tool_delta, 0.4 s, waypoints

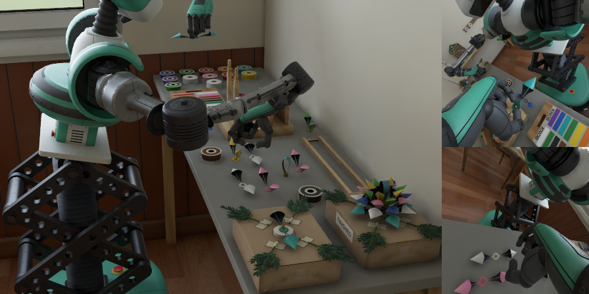R 75 663 1442, -2 100 1, -96 -3 29, 15, tips 17 25 106, 17 68 107, 7 43 74, -10 40 66, -22 39 59. L -82 516 1959, 0 100 -2, 23 2 97, 7, tips 18 -31 106, 18 -62 109, 7 -45 64, -10 -41 58, -22 -41 52. Base. Camera 774, 0 42 91, 100 0 0

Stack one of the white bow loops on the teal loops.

R501508520499502430499t500500500i500500500m500501499r500500500l501501499 L500500499500500500493t500498499i501505498m500500500r500500500l501501501 B500500500
